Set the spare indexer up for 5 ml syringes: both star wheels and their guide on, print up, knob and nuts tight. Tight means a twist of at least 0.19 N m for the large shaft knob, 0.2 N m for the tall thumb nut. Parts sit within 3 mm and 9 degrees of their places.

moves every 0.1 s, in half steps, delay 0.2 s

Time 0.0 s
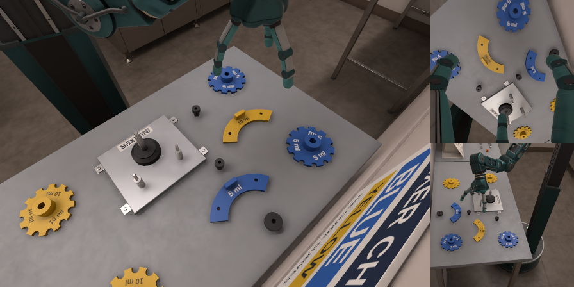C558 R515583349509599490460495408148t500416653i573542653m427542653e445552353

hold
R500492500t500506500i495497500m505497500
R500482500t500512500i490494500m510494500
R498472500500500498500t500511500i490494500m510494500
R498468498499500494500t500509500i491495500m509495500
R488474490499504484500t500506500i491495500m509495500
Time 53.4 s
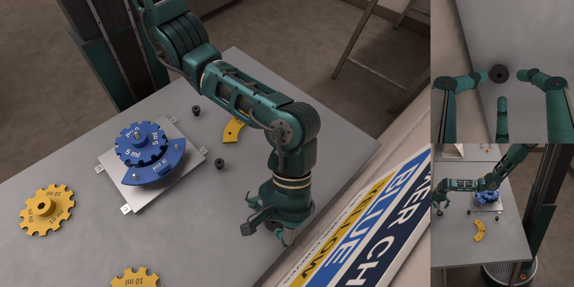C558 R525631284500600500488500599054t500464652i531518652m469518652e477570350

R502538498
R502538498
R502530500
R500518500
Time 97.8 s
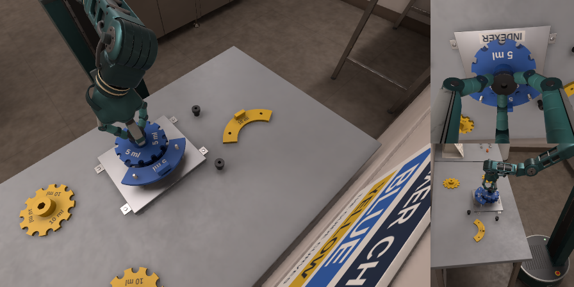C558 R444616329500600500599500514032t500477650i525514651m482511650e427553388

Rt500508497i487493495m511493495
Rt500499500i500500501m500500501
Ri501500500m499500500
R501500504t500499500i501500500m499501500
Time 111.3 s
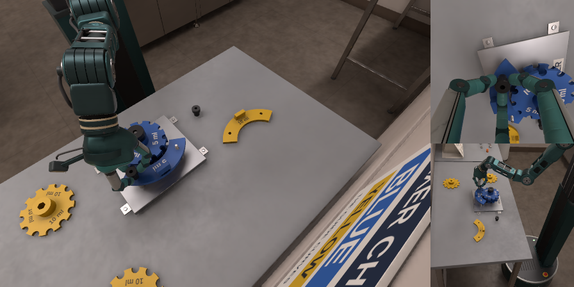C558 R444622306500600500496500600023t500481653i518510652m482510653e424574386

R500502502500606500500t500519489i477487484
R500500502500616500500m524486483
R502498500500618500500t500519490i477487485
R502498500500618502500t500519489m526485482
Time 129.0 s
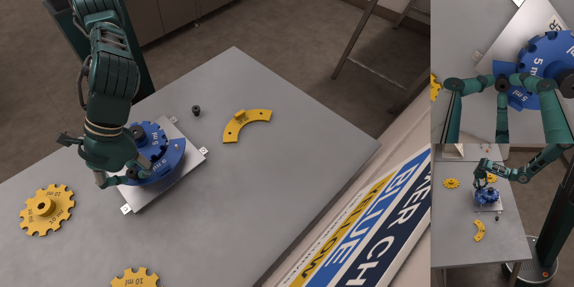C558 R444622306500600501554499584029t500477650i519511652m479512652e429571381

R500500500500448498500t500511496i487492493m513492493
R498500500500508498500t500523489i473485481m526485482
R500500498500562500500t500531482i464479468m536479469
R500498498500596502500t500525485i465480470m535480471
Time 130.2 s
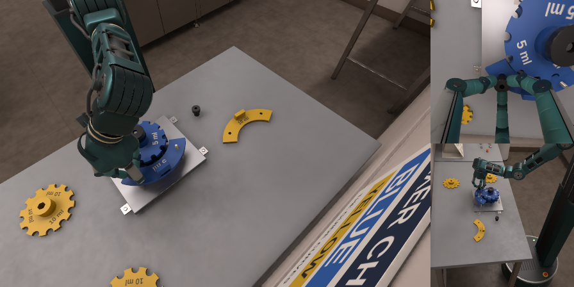C558 R444622306500600500595500531018t500482649i514508651m485508651e435563371

R498498500502438500500t500498500i500500499m499501500
R500500500500404500500t500498500i501500499m499501499
R500500502500390498500t500498500i501501499m498501499
R498500502500384498500t500501500
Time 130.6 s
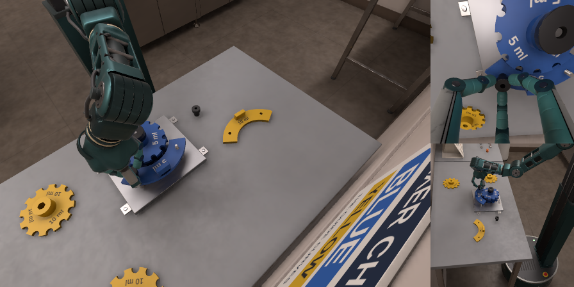C558 R444622306500600500598500519024t500479649i518510652m483510652e435562370

R498500500500384500500t500499503i502501501m501499502
R498502500498384500500t500505503i502501501m501500502
R500502500498392498500t500500502i502501501m502499501
R500500500498408498500t500504500m503498500
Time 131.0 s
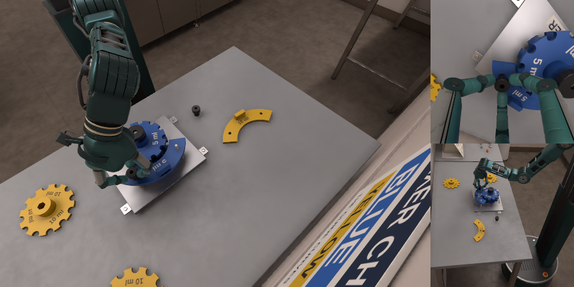C558 R444622306500600501554499584027t500478650i519511651m481511651e429571381

R500498500498448498500t500507497i491495497m510494496
R498500500500508500500t500519490i476486486m523486485
R498502502502560500500t500527483i466480475m535480472
R498500502502596500500t500525485i471483479m532481474
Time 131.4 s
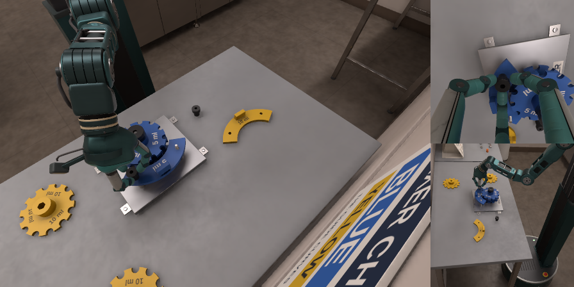C558 R444622306500600500495500600023t500481652i519511652m483510653e424574386

R498500502500612500500t500518490i478487486m525486483
R498498502500616502500t500520489i475486484m527484481
R500498502500616502500t500522487i473484480m529483477
R500498502500616502500t500524486i471484479m531482476
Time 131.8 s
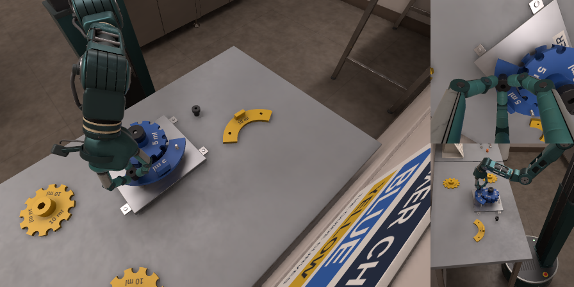C558 R444622306501600500551499586018t500483651i516509650m485509651e428572382

R500498502500608502500t500514493i483490490m519489489
R500498502500592500500t500501500i498499500m502499500
R500498502500554500500t500499500i501500500m499500500
R500498500502492500500t500499500i501501500m499501500
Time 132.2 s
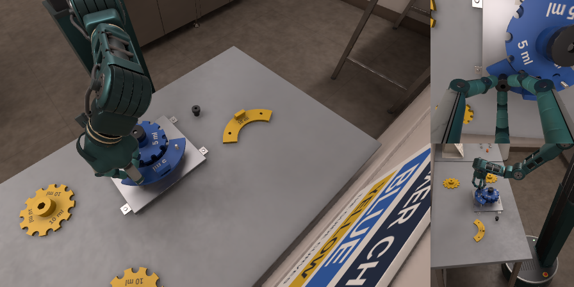C558 R444622306500600500597500522018t500483651i516509650m485509651e435563371

R502500500502438500500t500499499i501501499m499501499
R502500500500404500500t500498499i502501499m499501499
R500500502498390500500t500493500i506503500m493504499
R498500502498386500500t500491501i506504501m494504500
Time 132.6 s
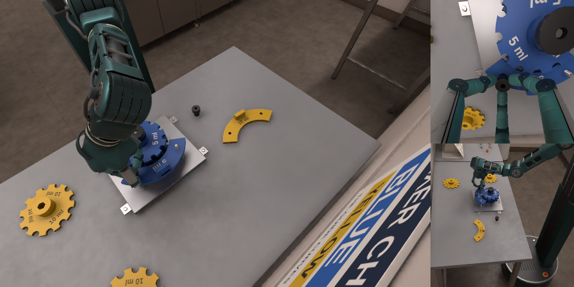C558 R444622306501600500598499519023t500481651i518510651m483510652e435562370

R498500500500384500500t500501502i499499502m502499501
R498500500500384500500t500506501i493496502
R498500498498392498500i494497501
R498500498498408498500t500512495i486492493m514492493
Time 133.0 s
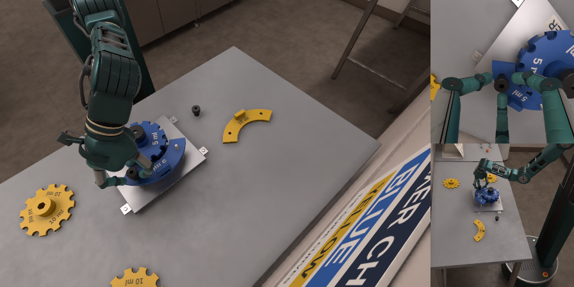C558 R444622306500600501554499584035t500474652i523513652m478513652e429571381

R500498498498448498500t500523488i473485482m528484482
R500500500500508500500t500528483i468481474m534480473
R500498502500560500500t500526485i469482477m533481475
R500498502500594500500t500524486i471483478m532482476
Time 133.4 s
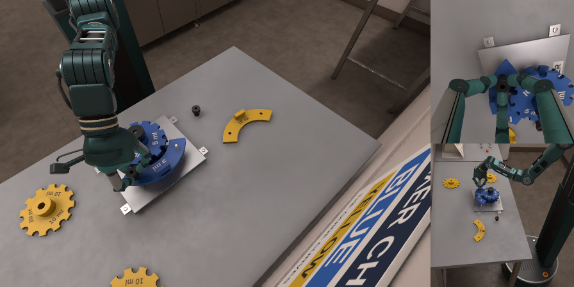C558 R444622306500600500497500600020t500482652i516509651m484509651e424574386

R500498502500612500500i472484479m531482477
R500498502500618500500t500523487i472484480m530483478
R502498500500618502500i473485480
R502498500500618502500t500522487i473485481
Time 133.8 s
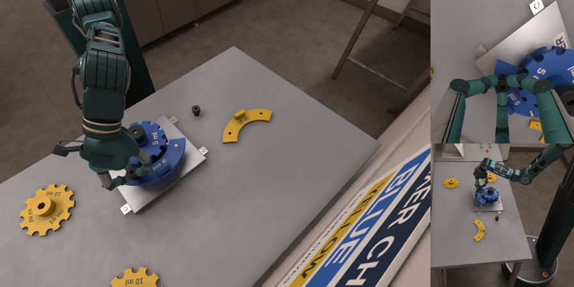C558 R444622306501600500550499587018t500483651i515508651m484509651e428572382

R502496500500610502500t500513494i484491491m518490490
R502496500500594502500t500501499i498499499m502499499
R500496498502568502500t500499500i501500500m499500500
R500498498502534500500t500499500i501500500m499501500
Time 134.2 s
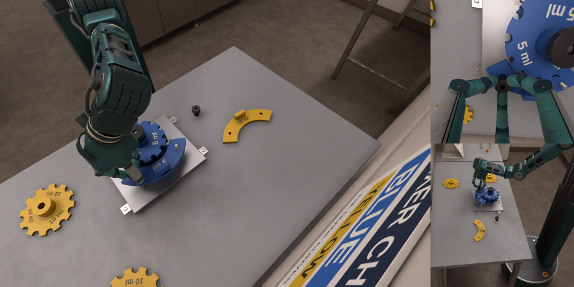C558 R444622306501600499597500523018t500483651i515509651m484509651e434563371

R500498500t500499500i501500500m499501500
R500498500500502500500t500498499i501500499m498501499
Rt500493500i505503500m495503500
Ri507504500m495503500
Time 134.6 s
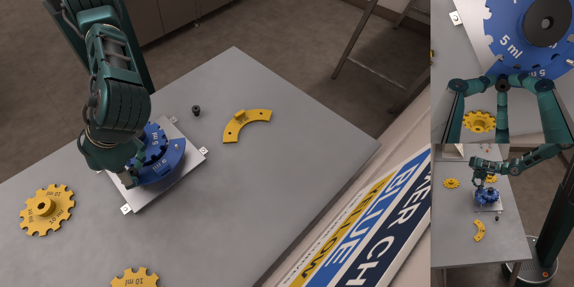C558 R444622306500600500600500493023t500480652i517510652m483510652e436558365

Rt500495501m495503501
R500502500i503502501
R500504502
R500504502500486500500
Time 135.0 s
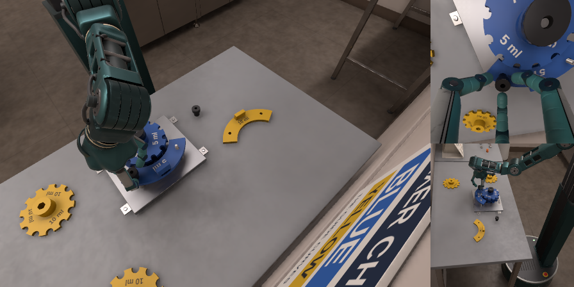C558 R444622306500600500600500492036t500474652i523514652m478513652e436558365

R500504500500460500500
R500502500500430500500
R500500502500404500500
R500500502500390500500t500499500
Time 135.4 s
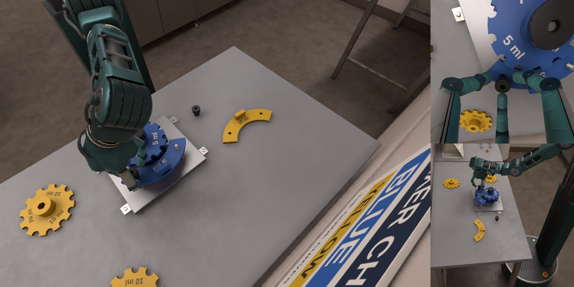C558 R444622306500600500600500499039t500473652i525514652m476514652e436560367

R498500502500386500500
R498500500500386498500t500504500i496497500m504498500
R498500500498384498500t500510500i491495500m508495500
R498500498498392498500t500503499i495497498m504498499
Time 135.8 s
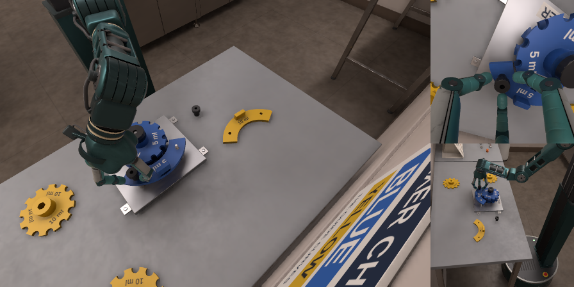C558 R444623306500600501577499563039t500472652i525514653m476514652e431569379

R500500500498408500500t500512495i483490492m516491492
R500500500498448500500t500503500i497498500m502499500
R500502500500508500500t500497501i502501501m498501501
R500502500502560498500t500508496i487492493m513492493
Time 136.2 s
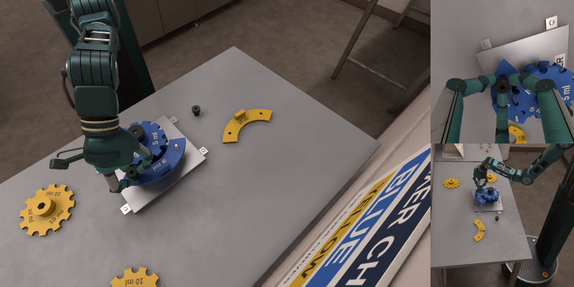C558 R444622306500600500502500600022t500480651i516509651m483510651e424574386

R500502500502594500500t500521488i473484480m528484481
R500500500500612500500t500527483i466480472m534480472
R502498500498618502500i468481473m533481473
R502498500500618502500t500525485i468482474
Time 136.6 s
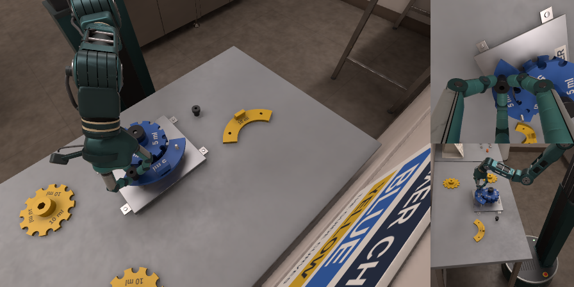C558 R444623306501600501531499595019t500482650i515508650m484509650e426573384

R502498498500618502500t500524485
R502498498500610502500t500514493i481489488m520488488
R502496498500592502500t500501499i498499499m502499499
R499496496500554502500t500499500i501500500m499500500
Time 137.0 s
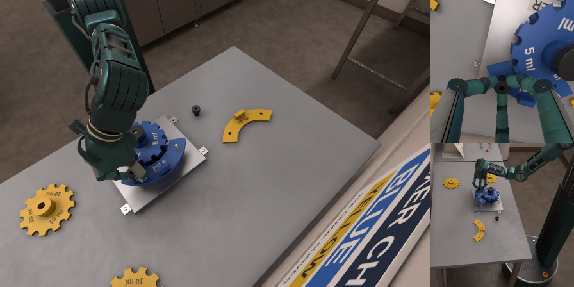C558 R444623306501600500591499540017t500483649i514508650m484509650e433566374

R499498496500494502500t500499500i501500500m499501500
R500498498500440500500t500499500i500500499m499501500
R500500500502406500500t500498500i500500499m498501500
R500500502500390500500t500498499i501500499m498501500
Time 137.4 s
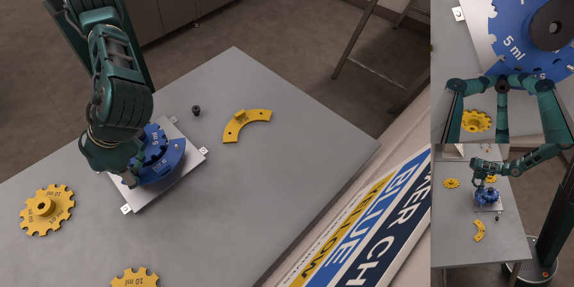C558 R444623306500600500600500501022t500481650i517510651m483510651e436560368

R498500500500384500500m498501500
R498500500500384500500t500499503i504502502m501499502
R498500500500386500500t500504503i504502502m501500502
R498500502498394498500t500503502m502499501
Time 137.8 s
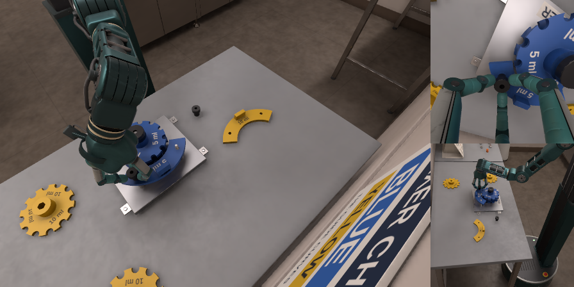C558 R444623306500600500577500564026t500478650i518510650m481511651e431569379

R498500500498408498500t500504500m504498500
R498500500500446498500t500506497i491495497m509495496
R500502500500508500500t500517491i478487488m521488487
R500502502500562500500t500526484i467481477m533481474
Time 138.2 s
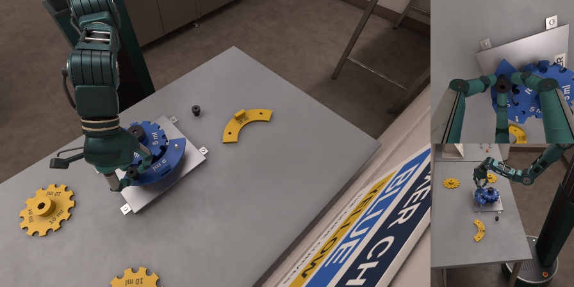C558 R444623306500600500510500600027t500480653i522512652m482510652e424574386

R500500502500596500500t500526484i472484479
R500500502500610500500t500525485i473484480
R502498502500616502500t500525484i472484479m533480473
R502498500500618502500
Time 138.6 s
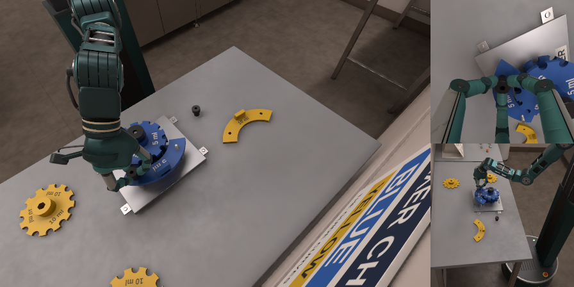C558 R444623306501600500532500595018t500484651i515509649m484509651e426573384

R502498500500618502500
R502498500500610502500t500515493i483490490m520488488
R502498500500594502500t500501499i498499499m502499499
R500496498502568502500t500499500i501500500m499500500
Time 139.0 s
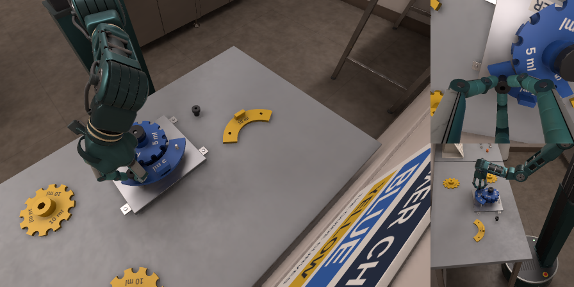C558 R444623306501600500591499541018t500484650i515509649m484509651e433566374

R500498498502536502500t500499500i501500500m499501500
Rt500499500i501500500m499501500
R500498500500502500500t500498500i501501500m498501500
Rt500493500i505503500m494503500
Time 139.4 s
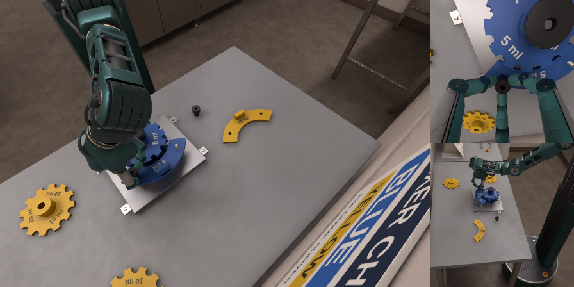C558 R444623306500600500600500493022t500481651i517510650m483510652e436558365

Rt500493500i508504501
Rt500494501i506503502
R500500500500486500500i502501502m498501501
R502500500500460500500
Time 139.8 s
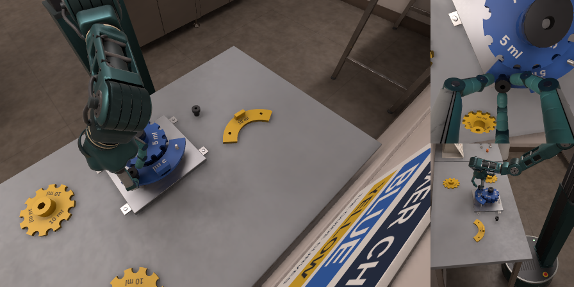C558 R444623306500600500600500492031t500477651i520512650m479512652e436558365

R500502502500430500500
R500500502500404500500
R498500502500390500500
R498500500500386500500
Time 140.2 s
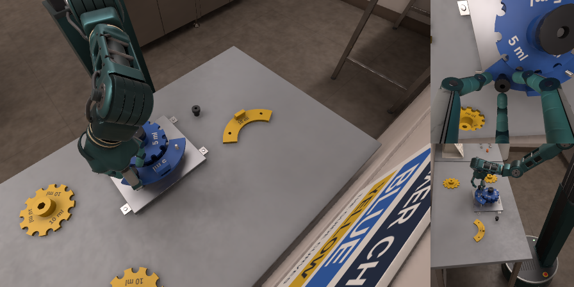C558 R444623306500600500599500511038t500473652i524514653m476514653e435562370

R498502500500384498500t500504500i495497500m505497500
R500500500498384498500t500510500i491495500m509495500
R498500500498392498500t500506498i491495496m509495496
R498500500498408500500t500501500i499499500m502499500
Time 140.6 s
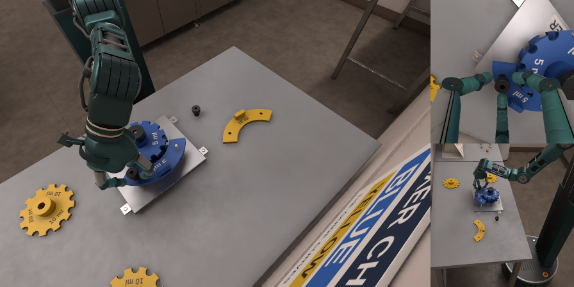C558 R444623306500600501554499584036t500473652i523513653m477513653e429571381

R500500498498448500500t500500501i501500500
R500500500500508500500t500511496i486492493m514492493
R500500500502562498500t500523488i472484481m529483481
R500500500500596500500t500528482i465480472m536479471
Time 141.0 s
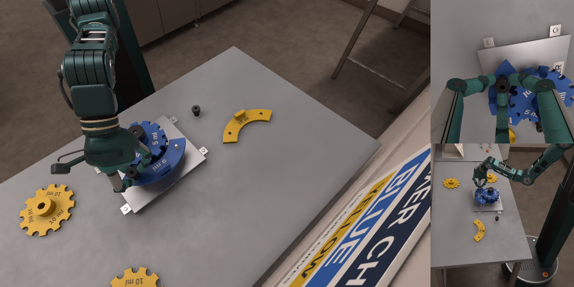C558 R444623306499600500495500600025t500479652i518510652m482510652e424574386

R502500500500610500500t500526484i468482475m534481473
R502498500500616500500t500524485i469482476
R502498500500618502500t500524486i470483477m533481474
R502498498500618502500
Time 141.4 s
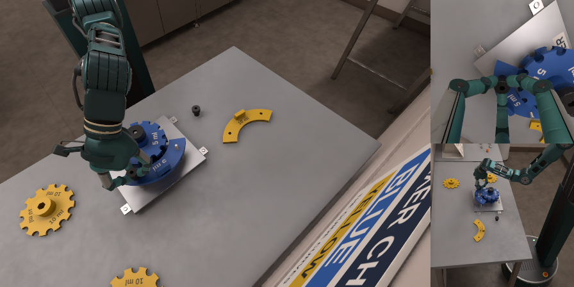C558 R444623306500600500541500591017t500483650i514508650m484509651e428572382

R502498498500610502500t500514493i482490489m520488488
R502496498500594502500t500501499i498499499m502499499
R500496498500554502500t500499500i501500500m499500500
R500498498502494502500t500499500m499501500
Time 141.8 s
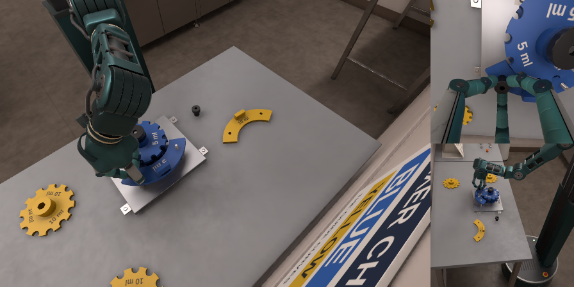C558 R444623306501600499597499523018t500483651i514508650m484509651e434563371

R500498498502440500500t500499500i500500499m499501500
R500500500500406500500t500498500i501500500m498501500
R500500502500390500500t500494500i505503500m494503500
R498500502500384500500t500493501i507504501
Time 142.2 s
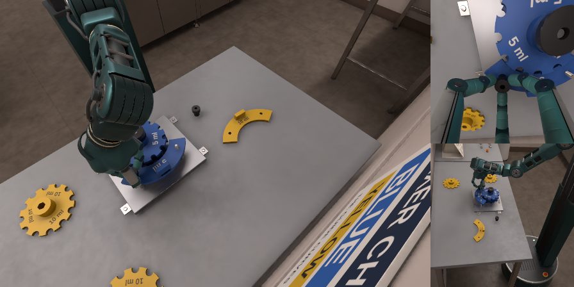C558 R444623306500600500598500519023t500480651i517510651m483510652e435562370

R498500500500384500500t500502501i503502501m503498500
R498502500500384500500t500504501i502501501m503498501
R498500500498392498500i501501501
R498500500498408498500t500504500m504498500
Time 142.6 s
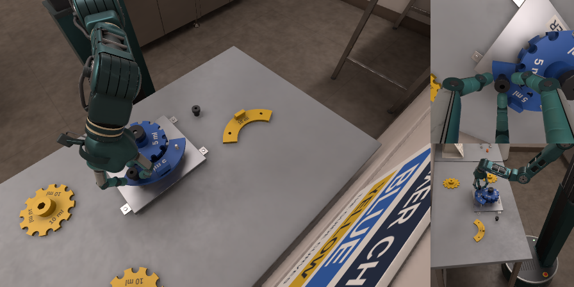C558 R444623306500600501562499578034t500474652i522513652m478513652e429571381

R498500500498448498500t500503499i495497499m505497498
R500500500500508500500t500513494i482490492m516491491
R500502500502562500500t500523487i470482481m529483480
R500500500502596500500t500530481i467481474m536479470
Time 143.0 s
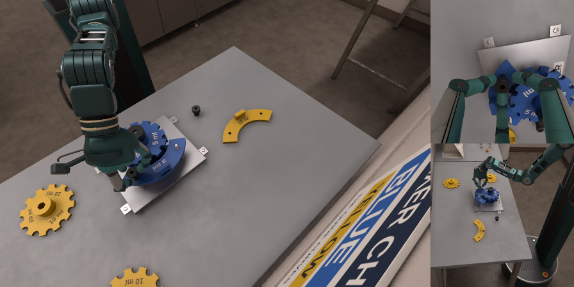C558 R444623306500600500495500600027t500481652i522513653m483510653e424574386

R500498502500610500500t500525485i472484480m532481475
R500498500500616502500t500527483i470483477m535480471
R502498500500616502500
R502498500500616502500i471483478m534480472
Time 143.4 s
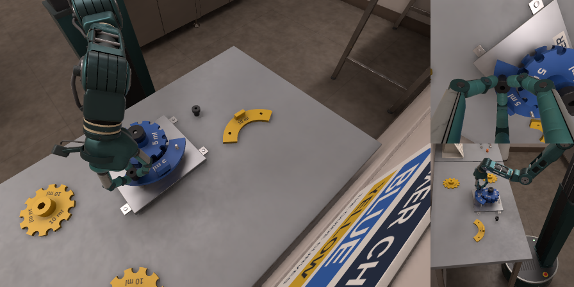C558 R444623306501600500551499586018t500483651i515509649m485509651e428572382

R502498500500608502500t500515492i482490489m521488487
R502496498500594502500t500502499i498499499m502499499
R500496498502554502500t500499500i501500500m499500500
R500498498502494500500t500499500i501500500m499501500
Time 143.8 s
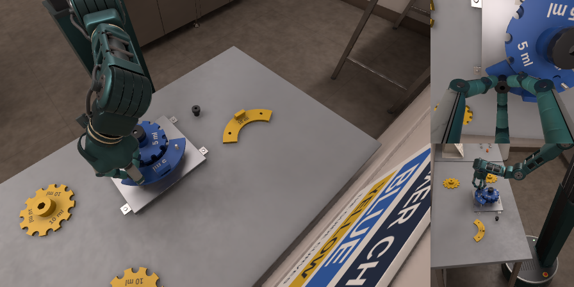C558 R444623306501600499597500523018t500483651i515509650m484509651e434563371

R500498500502440500500t500499500i501500500m499501500
R500500500500406500500t500498500i501500500m498501500
R500500502500390500500t500494500i505503500m495503500
R500500502500384500500t500493500i507504501m495503500
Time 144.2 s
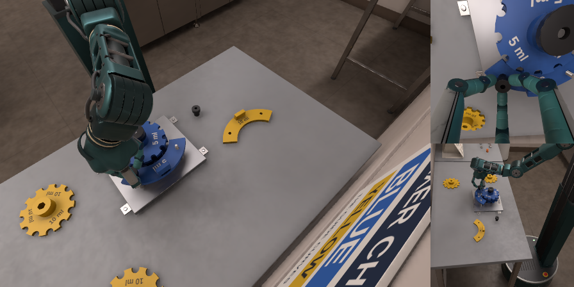C558 R444623306500600500598500519023t500480651i518510650m483510652e435562370

R498500502500384500500t500502501i504502502m503498501
R498502500500384500500t500503501i503502502m503498501
R498502500500392498500i502501501
R500500500498408498500t500504500m504498500
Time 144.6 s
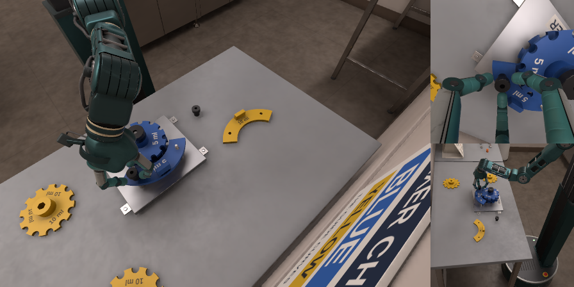C558 R444622306500600501563500578034t500475651i523513651m479512652e429571381

R498500500498448498500t500503499i496498499m504498498
R498500500500508500500t500512494i483490492m516491491
R500500500502562500500t500522488i469482482m529483480
R500500500500594500500t500529481i466480474m536479469
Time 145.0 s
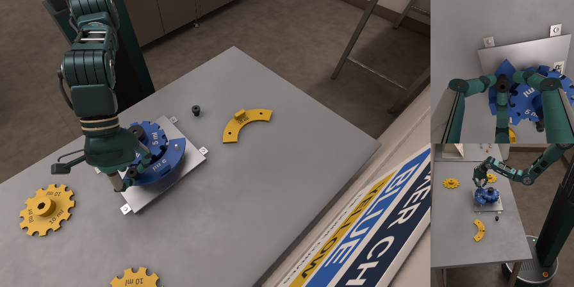C558 R444623306500600500495500600028t500480652i524514652m483510653e424574386

R500498500500610500500t500525485i473485481m532481474
R500498500500616500500t500527483i471483478m535479470
R500498500500618502500
R502498500500616502500
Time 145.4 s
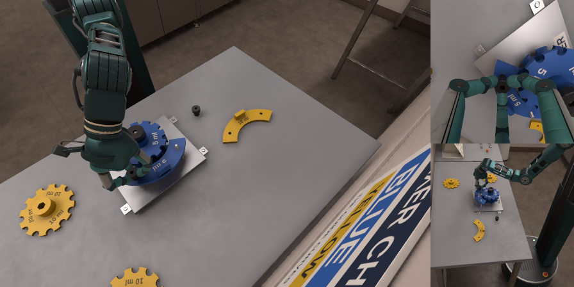C558 R444623306501600500541500591018t500483650i515509649m485509651e428572382

R502498500500608502500t500516492i483490490m522487486
R500496500502592502500t500502499i498499499m502499499
R500496498502566502500t500499500i501500500m499500500
R500498498502534500500t500499500i501500500m499501500
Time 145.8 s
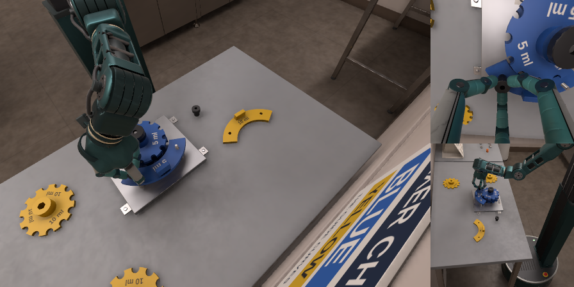C558 R444623306500600499597500523018t500483650i515509649m485509651e434563371

R500498500500512500500t500498500i500500499m499500500
Rt500498499i501500499m498501499
Rt500494500i505503501m494503500
Rt500494501i508504502m493504500
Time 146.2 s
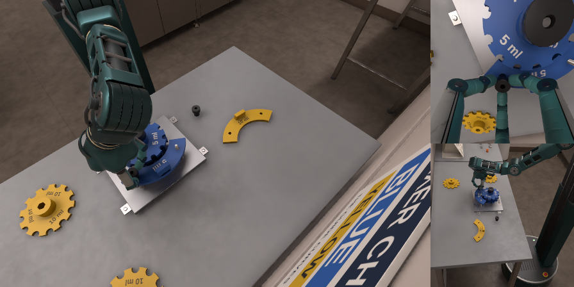C558 R444623306500600500600500492024t500481651i518510650m483510652e436558365

Rt500495502i506503503m495503501
Ri502501502
R500502500t500498501
R500502500500486500500
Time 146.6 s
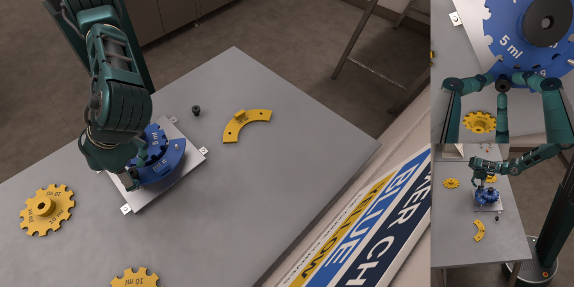C558 R444623306500600500600500492037t500474652i524514651m476514652e436558365

R500502500500458498500
R500502502500428498500
R500500502500404500500
R500500502500390500500
